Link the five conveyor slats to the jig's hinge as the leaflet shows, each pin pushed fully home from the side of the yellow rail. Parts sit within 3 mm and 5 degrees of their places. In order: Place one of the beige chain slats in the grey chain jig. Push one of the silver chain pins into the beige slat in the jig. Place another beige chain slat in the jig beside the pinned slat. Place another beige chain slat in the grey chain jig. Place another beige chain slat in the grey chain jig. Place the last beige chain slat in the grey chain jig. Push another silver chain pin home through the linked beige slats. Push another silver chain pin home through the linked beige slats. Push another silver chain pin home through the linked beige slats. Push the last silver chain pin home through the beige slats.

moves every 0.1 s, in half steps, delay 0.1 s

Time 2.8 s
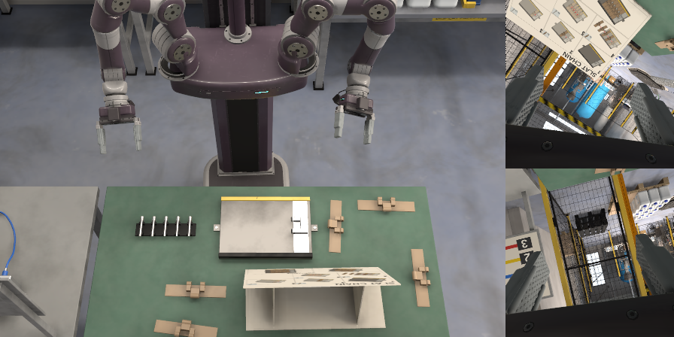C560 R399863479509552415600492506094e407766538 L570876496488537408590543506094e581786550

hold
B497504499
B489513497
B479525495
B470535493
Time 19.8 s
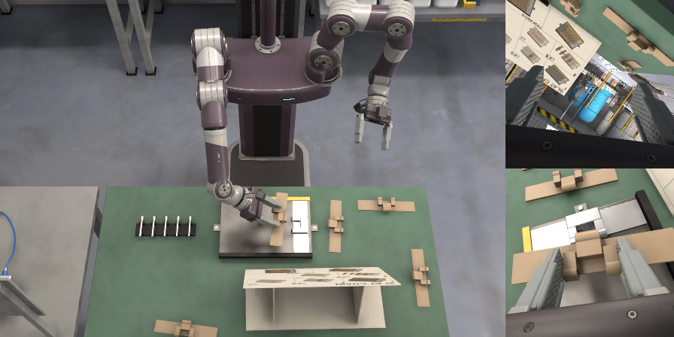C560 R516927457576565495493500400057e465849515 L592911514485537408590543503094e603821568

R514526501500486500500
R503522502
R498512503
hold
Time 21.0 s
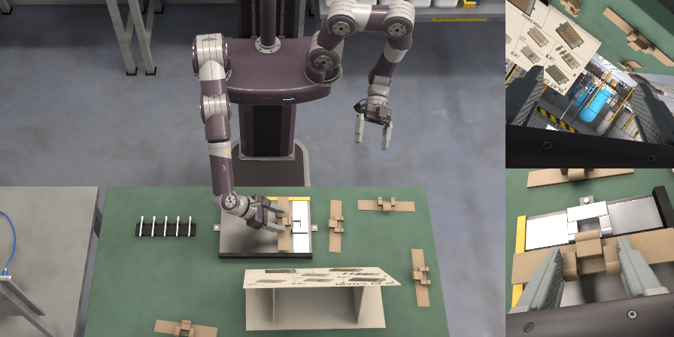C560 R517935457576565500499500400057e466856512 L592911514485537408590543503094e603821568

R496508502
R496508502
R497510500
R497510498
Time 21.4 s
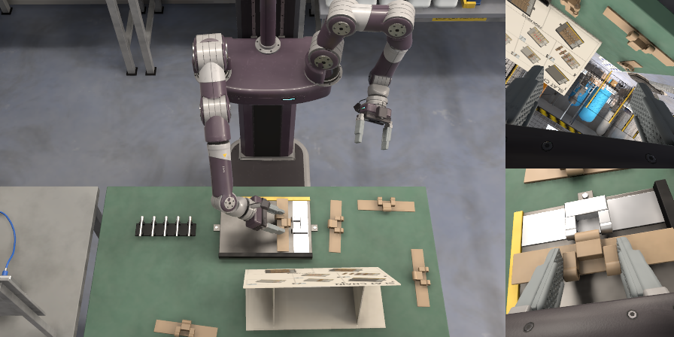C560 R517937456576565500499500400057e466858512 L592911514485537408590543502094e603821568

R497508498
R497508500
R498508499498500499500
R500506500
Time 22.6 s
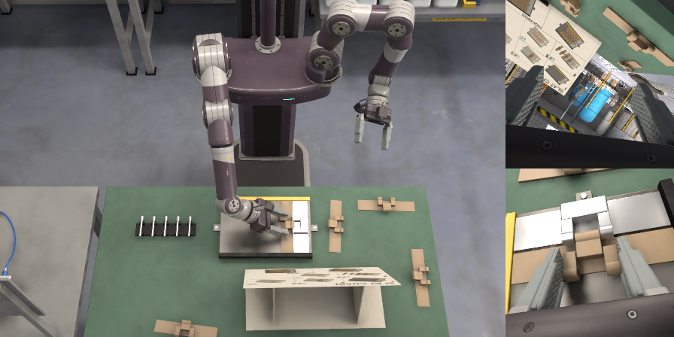C560 R521940456576564500500500400057e468861511 L592911514485537408590543503094e603821568

hold
hold
hold
R500498503500500500520
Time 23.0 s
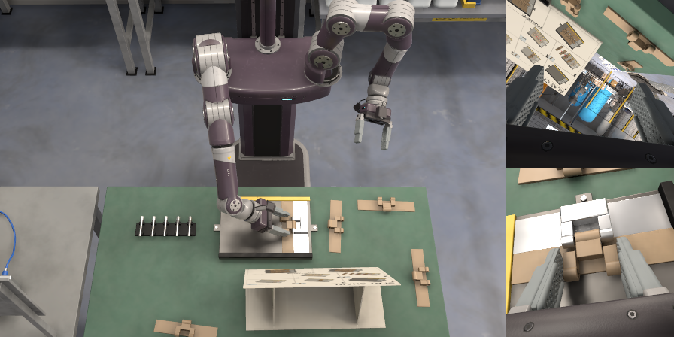C560 R521940456576565500499500400057e468861511 L592911514485537408590543502094e603821568

R499498502
hold
hold
hold
hold
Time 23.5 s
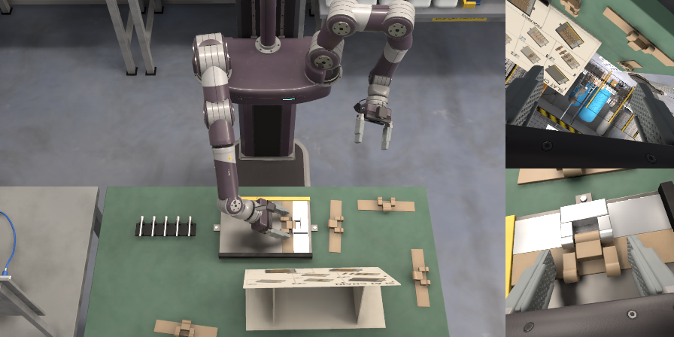C560 R521940456576565500499500400077e469861511 L592911514485537408590543502094e603821568

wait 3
R496488502 L497500498502504497460
R495472504 L495504494505508494460
R488452506 L491506486507514488460
R475438514500504500500 L489510482510520483473
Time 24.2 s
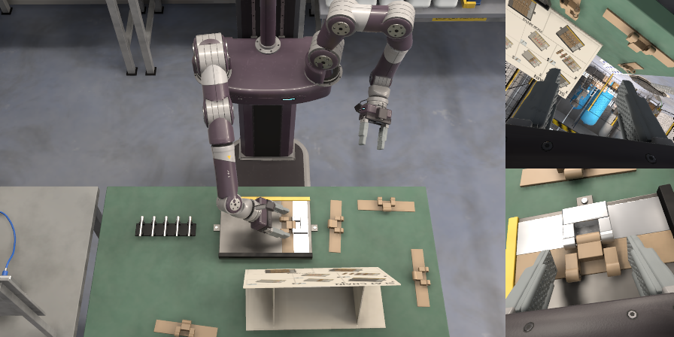C560 R521936457576565499499500400077e468856512 L591912512482540410592540500053e601820565

R450446528500508500500 L488514476511526475500
R426462543501510498500 L486514472509530472500
R413474548501510498500 L484514468505532469500
R410480548500510500500 L483514465504532468500
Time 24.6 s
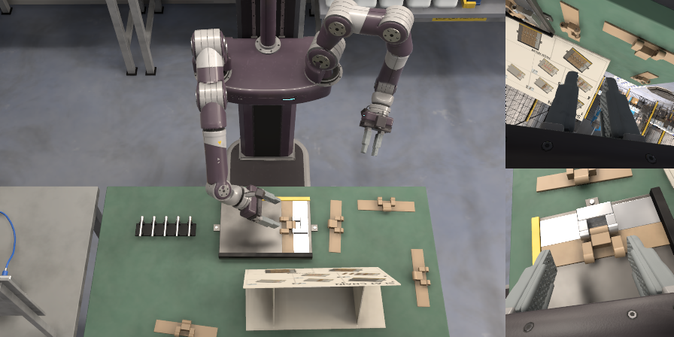C560 R509926463576564494492500400077e460843520 L589915506473550418596523483027e597818557

R409482550502512501500 L483514463505532469500
R409482550502512501500 L484512461507532470500
R409482550502512501500 L483510463505532469500
R410484551503510500500e458478546 L481510461502532467500e483494480
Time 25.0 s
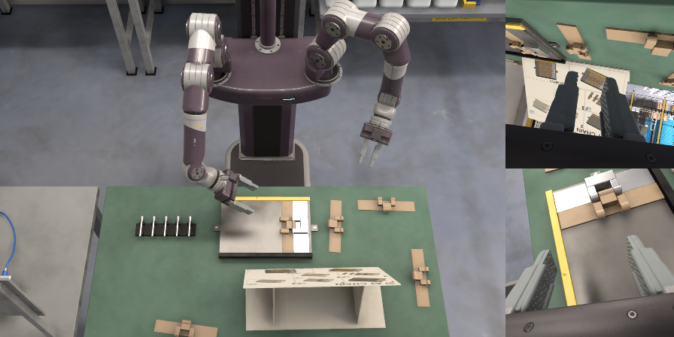C560 R489922473575564486483499401077e451834530 L585919497466560427591503460027e592817548

R410488551501510498500 L480508460499530467500e467496471
R408490551500512500500e478492523 L479506457498530469500e466498472
R406494550502512501500 L476504455498532469500
R408496551502512501500 L473504453501532468500
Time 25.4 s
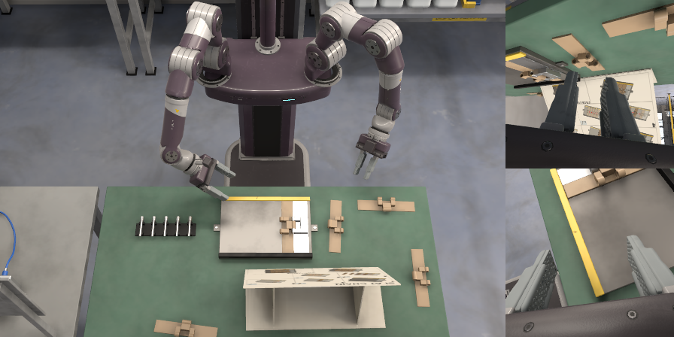C560 R467919484574564479473499404077e442831540 L580921486465569436575480437027e585817542

R408500551502512501500 L471504451498532469500
R408504551502512501500 L468502452495532469500
R409506550502512501500 L466500452495532469500
R409506550502512501500 L460498450494532468500
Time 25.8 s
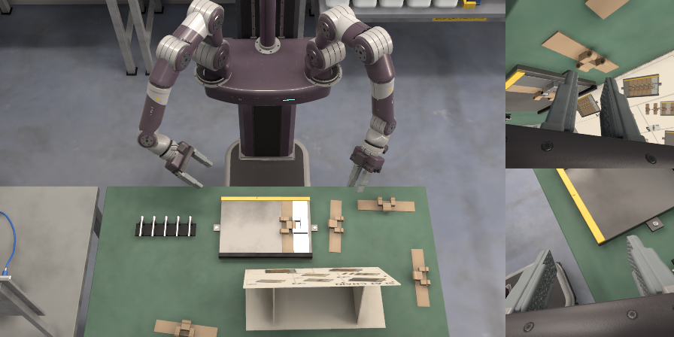C560 R450920493572564472465499406077e433830547 L574922476467575443554465423027e577817535

R408506551502512501500 L456498448493532470500
R409508550502512501500 L453496448493530470500
R417508546500512500500 L449494448493530470500
R425506542500510500500 L443494449493532470500
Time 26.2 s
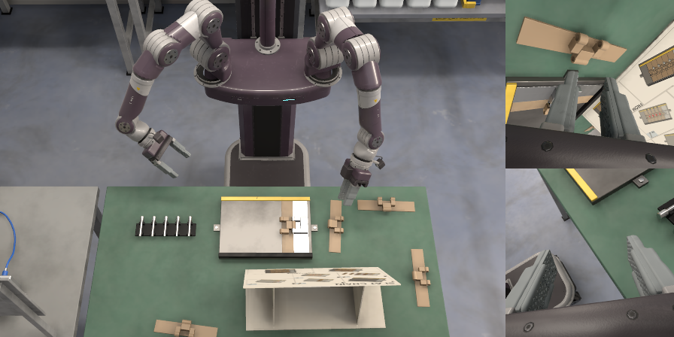C560 R431921503569564466456500410077e424832552 L564922465472580447525452416027e568817530

R446504533502506501500 L440494451491532471500
R466502520502504501500 L435492450490532470500
R486500509 L430492453490532470500
R496498505 L424490454489532472500
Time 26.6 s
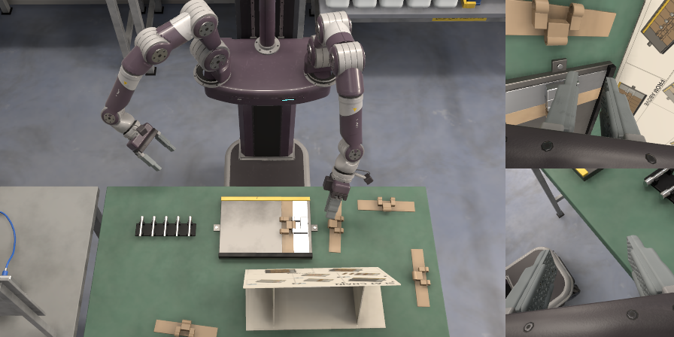C560 R420922509567564463452500412077e420833555 L549921453478582448492445417027e557819525

L418490457489532472500
L412490460489532472500
L406490466487532471500
L401490469487532471500
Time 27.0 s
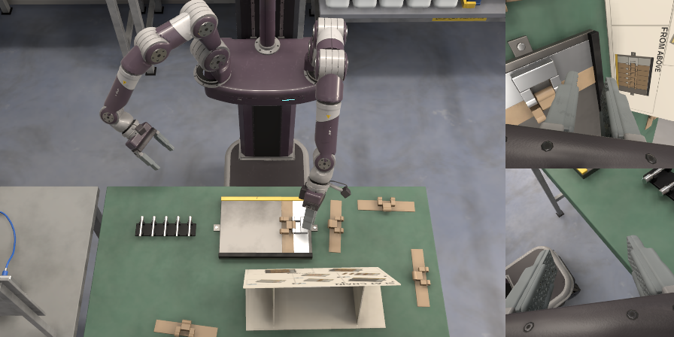C560 R420922509567564463452500412077e420833555 L531920444483582446461444427027e545820521

L396490476487532471500
L391492479487532471500
L385492488487530471500
L384494496487530471500
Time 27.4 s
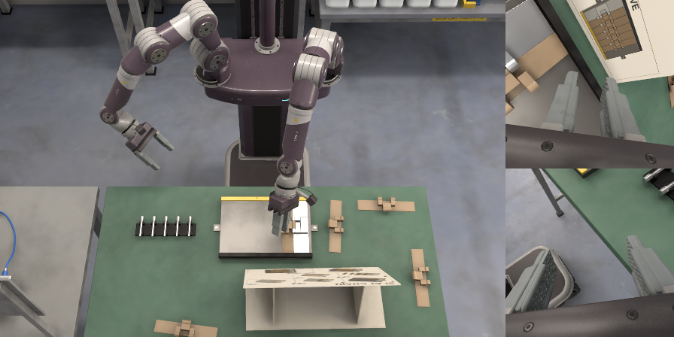C560 R420922509567564463452500412077e420833555 L507918439489580442433450445027e529822517

L381498507487530471500
L381500514489530472500
L381502524489530472500
L382506535488528469500
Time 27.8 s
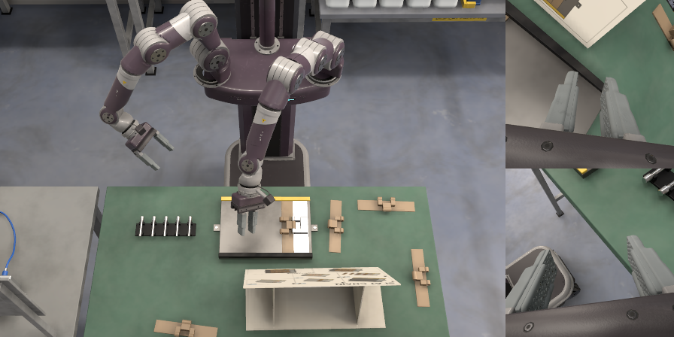C560 R420922509567564463452500412077e420833555 L478919442493577437411466468027e512828521

L385510545488526469500
L389514553489526472500
L397518563489526472500
L407524569491524471500
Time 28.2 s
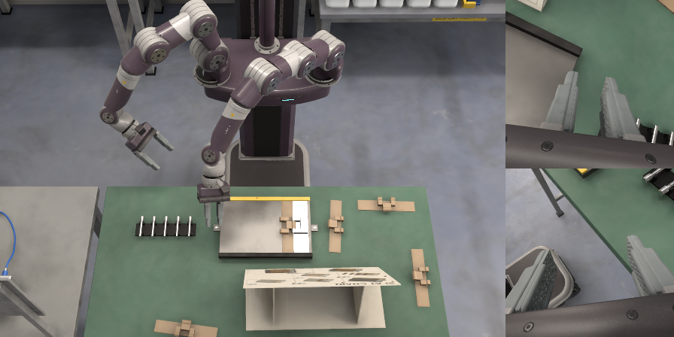C560 R420922509567564463452500412077e420833555 L456922451498573432402484486027e497838529

L425534562492520477500
L447540545492514484500
L471540526496508492500
L491534508
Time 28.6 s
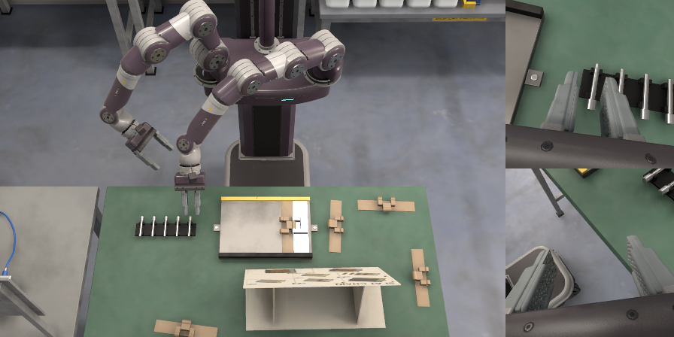C560 R420922509567564463452500412077e420833555 L441930463500570428400500499027e488850535

L502520501
hold
hold
hold
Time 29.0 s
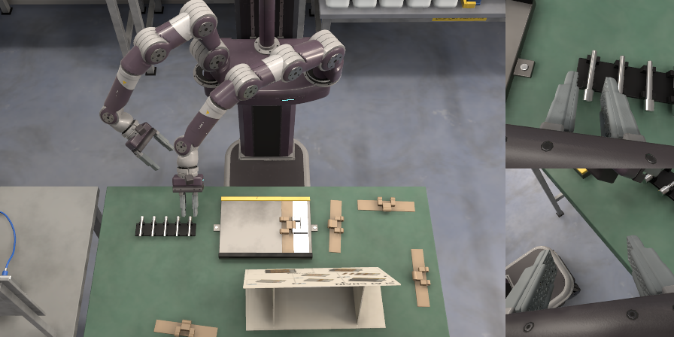C560 R420922509567564463452500412077e420833555 L441933463500570428400500500027e488852535

hold
hold
R506498499 L504496501
L505494504
L505496504
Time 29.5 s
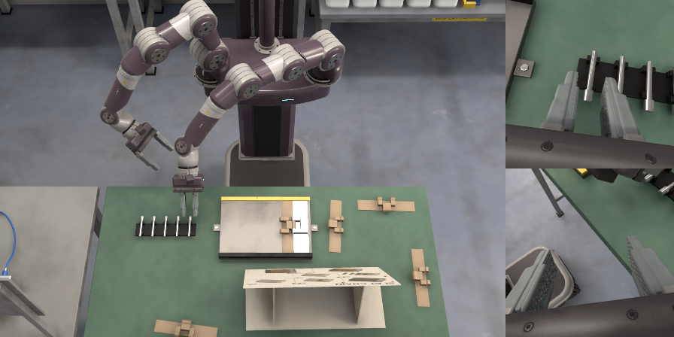C560 R420922509567564463452500412077e420833555 L441933463500570428400500500027e488851535

hold
hold
R503498502 L499506502
L496516502
L497524500
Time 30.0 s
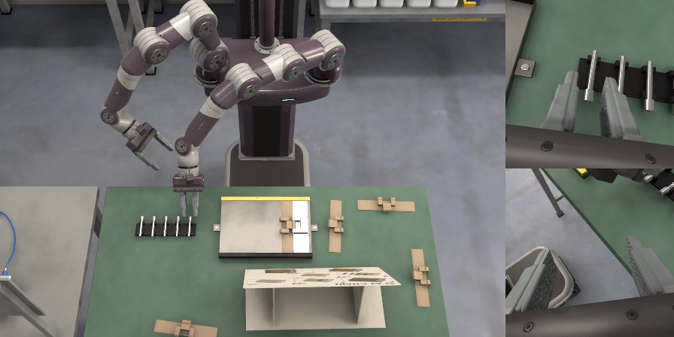C560 R420922509567564463452500412077e420832555 L441934463500570428400500500027e487853535

L499526502500502500500
L500522503
L502514501
L502508501
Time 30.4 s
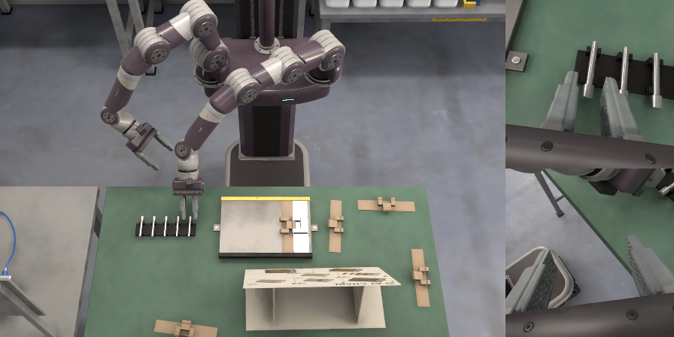C560 R420922509567564463452500412077e420832555 L440940463500570428400500501027e487858535

hold
hold
hold
L503496502499500502473
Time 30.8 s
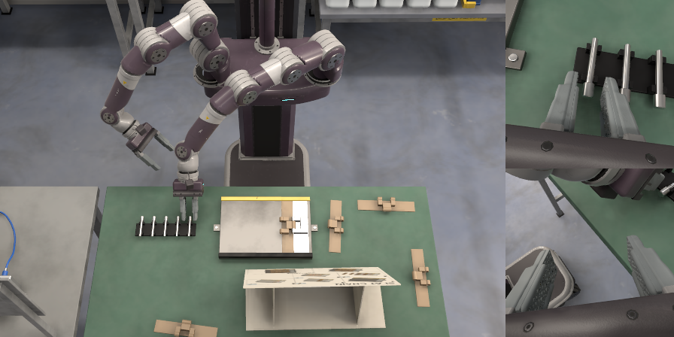C560 R420922509567564463452500412077e420832555 L440941463500570428400500501027e487858535

hold
hold
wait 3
L502486501
L505474504
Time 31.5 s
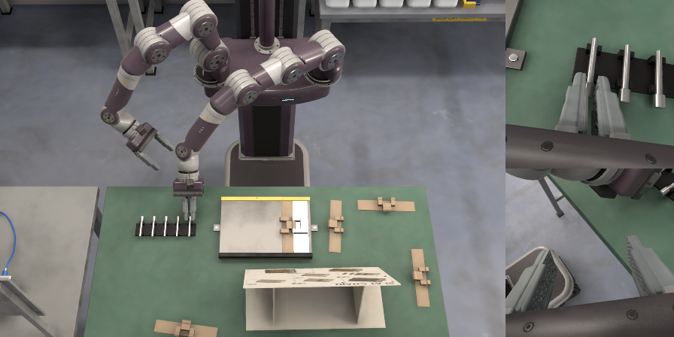C560 R420922509567564463452500412077e420832555 L440940463499570428400499501011e487857535

L515456506
L533444509
L562454513
L587474520
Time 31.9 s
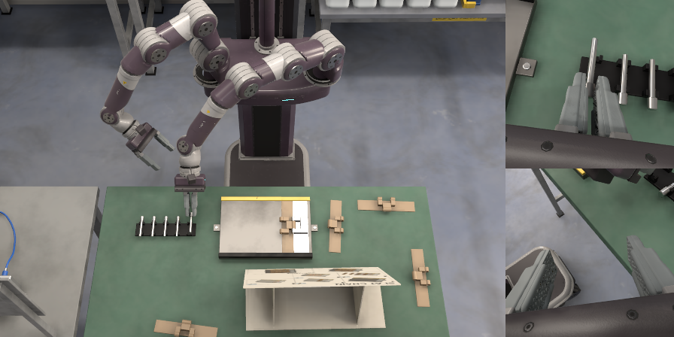C560 R420922509567564463452500412077e420832555 L445931464498569428400499501011e490843535

L599484523
L604488524e534438495
Re503504502 L601490525e535448493
L602494523e538456493
